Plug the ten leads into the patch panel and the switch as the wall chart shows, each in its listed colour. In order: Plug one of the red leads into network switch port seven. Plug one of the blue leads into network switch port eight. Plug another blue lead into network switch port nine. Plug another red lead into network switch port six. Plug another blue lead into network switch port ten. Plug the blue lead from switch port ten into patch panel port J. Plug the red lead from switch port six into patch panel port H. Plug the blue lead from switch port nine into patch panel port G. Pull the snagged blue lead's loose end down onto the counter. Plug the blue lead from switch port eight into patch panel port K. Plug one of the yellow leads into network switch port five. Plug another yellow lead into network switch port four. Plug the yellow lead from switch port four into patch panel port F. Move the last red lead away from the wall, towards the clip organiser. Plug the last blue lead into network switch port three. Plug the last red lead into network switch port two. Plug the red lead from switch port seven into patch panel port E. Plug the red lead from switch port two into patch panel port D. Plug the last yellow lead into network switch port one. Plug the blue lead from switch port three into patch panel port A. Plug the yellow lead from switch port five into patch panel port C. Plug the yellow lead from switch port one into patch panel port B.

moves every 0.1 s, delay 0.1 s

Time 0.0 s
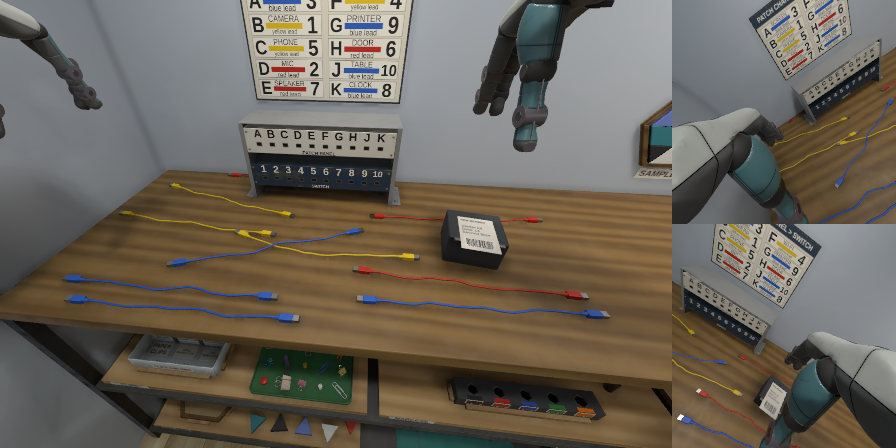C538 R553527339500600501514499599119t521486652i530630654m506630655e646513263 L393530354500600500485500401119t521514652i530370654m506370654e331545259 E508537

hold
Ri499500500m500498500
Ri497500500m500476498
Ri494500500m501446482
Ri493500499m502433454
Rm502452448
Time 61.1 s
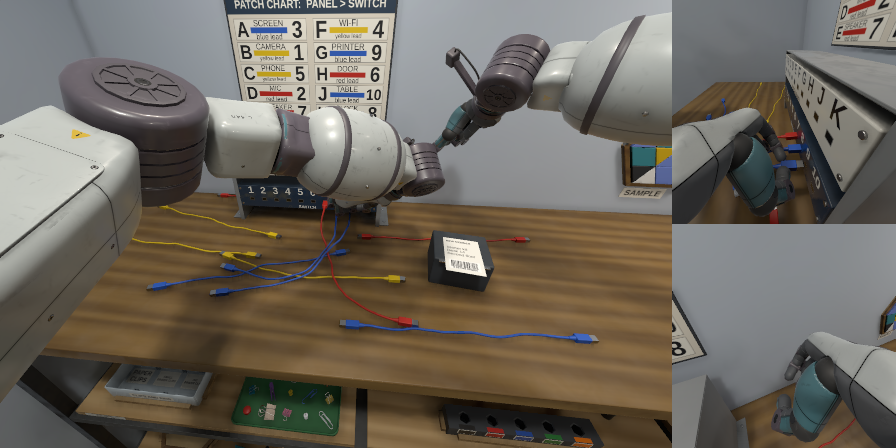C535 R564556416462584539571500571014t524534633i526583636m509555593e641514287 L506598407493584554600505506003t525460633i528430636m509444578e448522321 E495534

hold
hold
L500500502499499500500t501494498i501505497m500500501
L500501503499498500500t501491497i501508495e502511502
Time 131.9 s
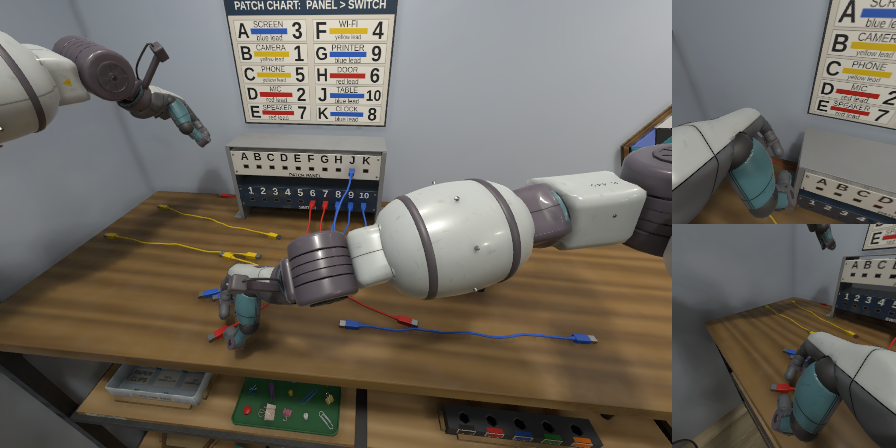C535 R450606323452584475453500588014t524534633i526582636m509554593e602541321 L416556421549584523542500409014t524466633i526418635m509446593e357518278 E495534

R490517512
R491518512500499500500
R494519507
R498517503
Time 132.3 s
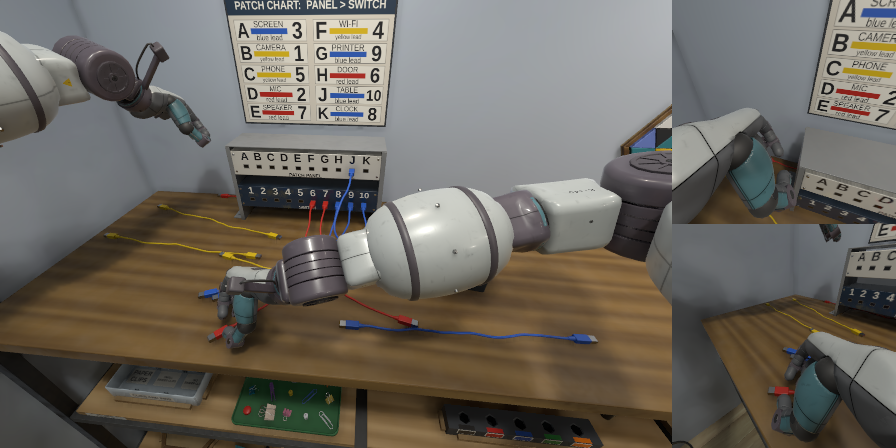C535 R447612327452584474452500588014t524534633i526582636m509554593e599545322 L416557421549584523542500409014t524466633i526418635m509446593e357518278 E495534

R500511500
R501504500
Re499497501
hold
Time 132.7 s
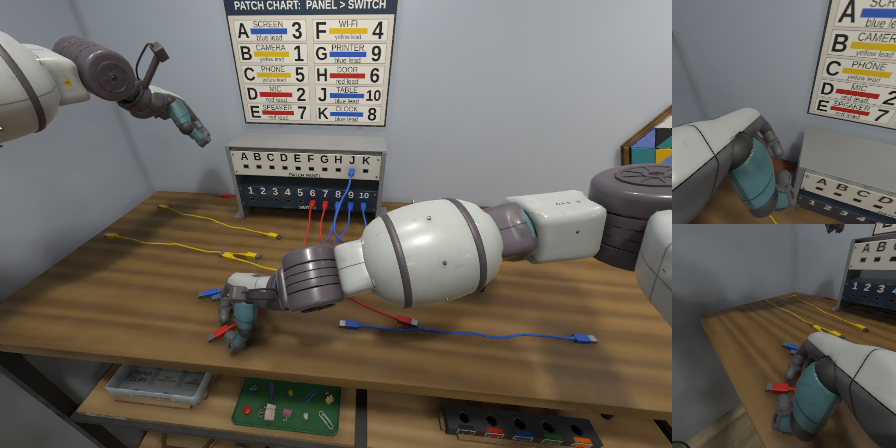C535 R446616328452584474452500588014t524534633i526582635m509554593e598549322 L416556421549584523542500409014t524466633i526418635m509446593e357518278 E495534

hold
hold
hold
hold
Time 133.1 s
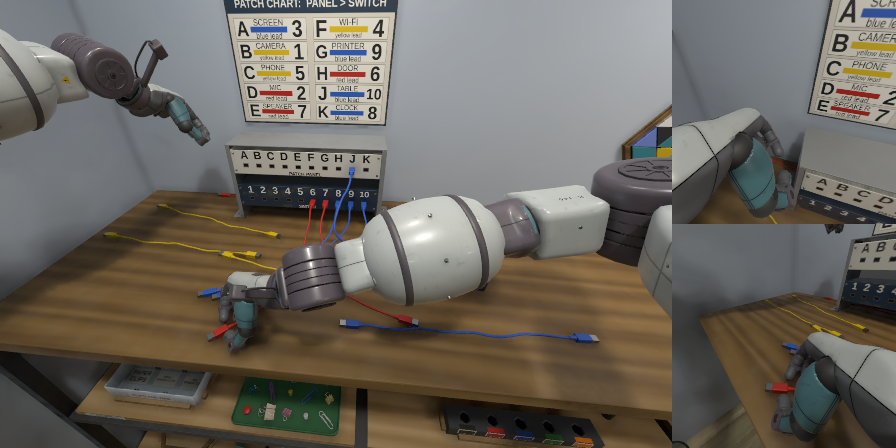C535 R446616328452584474452500588014t524534633i526582635m509554593e598547322 L416556421549584523542500409014t524466633i526418635m509446593e357518278 E495534

Rt500501501i500498500
Rt500505500i501495500
hold
Ri501495500
Ri500495500
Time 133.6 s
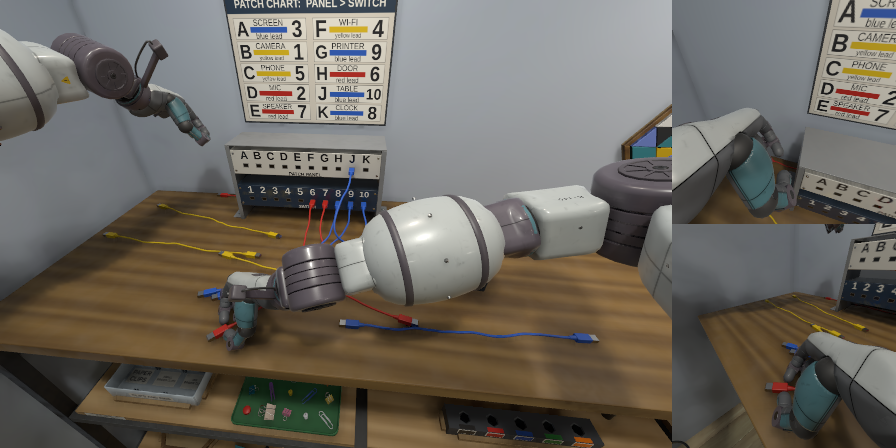C535 R446616328452584474452500588008t525538633i527578635m509554593e598547322 L416556421549584523542500409014t524466633i526418635m509446593e357518278 E495534

Ri500495500
Rt499502500i500495500
Rt499503500i500495500
Rt499500500i500499500
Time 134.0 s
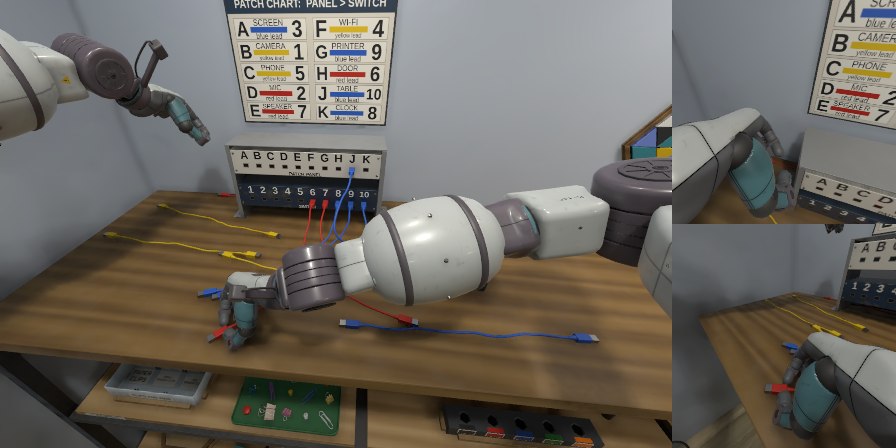C535 R446616328452584474452500588003t525539633i527572636m509554593e598547322 L416556421549584523542500409014t524466633i526418635m509446593e357518278 E495534

Rt500502499i501497498m500500499
Rt500506497i501494496m500499496
hold
Rt500505499i501496499m500500496
